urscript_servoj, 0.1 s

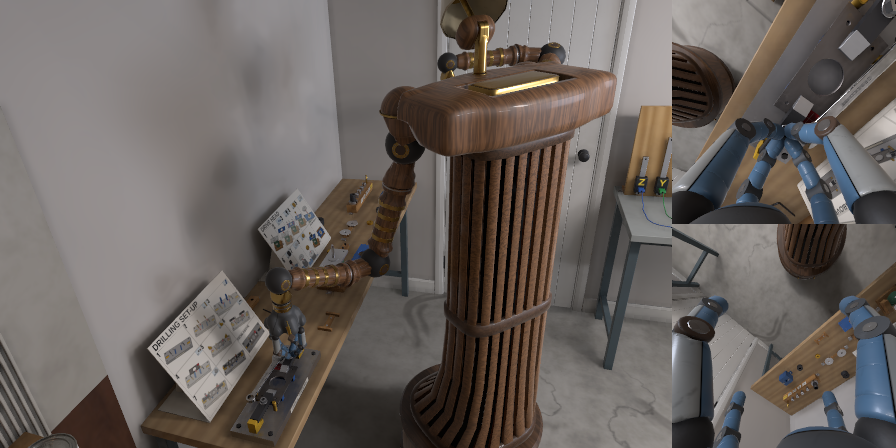R joints 62 104 -78 131 109 -90 25, 498 -230 531, 0 0 -100, 71 71 -1, 195, tips 0 -110 179, 109 0 179, 0 109 179, -109 0 179. L joints 43 12 59 107 -11 -112 -159, 42 731 87, 0 1 -100, -59 81 1, 7, tips 0 14 175, 12 0 175, -1 -13 175, -14 0 176. Torso joints 527. Base. Camera -1193 1049 1195, 82 -35 -46, -43 -90 -8
servoj([1.0880, 1.8199, -1.3540, 2.2827, 1.8987, -1.5712, 0.4360]) # right
rq_move(0) # right
set_thumb([0.000, -0.110, 0.179]) # right
set_index([0.109, 0.000, 0.179]) # right
set_middle([0.000, 0.109, 0.179]) # right
set_ring([-0.109, 0.000, 0.179]) # right
servoj([0.7521, 0.2042, 1.0262, 1.8604, -0.1834, -1.9534, -2.7764]) # left
rq_move(246) # left
set_thumb([0.000, 0.014, 0.175]) # left
set_index([0.012, 0.000, 0.175]) # left
set_middle([-0.001, -0.013, 0.175]) # left
set_ring([-0.014, 0.000, 0.176]) # left
set_torso([0.527])
set_base([0.000, 0.000, 0.0000])

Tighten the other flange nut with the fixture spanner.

servoj([1.0871, 1.8196, -1.3550, 2.2816, 1.8981, -1.5711, 0.4356]) # right
servoj([0.7210, 0.2287, 1.0777, 1.8549, -0.2116, -1.9566, -2.4825]) # left
rq_move(226) # left
set_thumb([0.000, 0.021, 0.178]) # left
set_index([0.021, 0.000, 0.178]) # left
set_middle([0.000, -0.021, 0.179]) # left
set_ring([-0.023, 0.000, 0.180]) # left
set_base([0.000, 0.000, -0.0001])
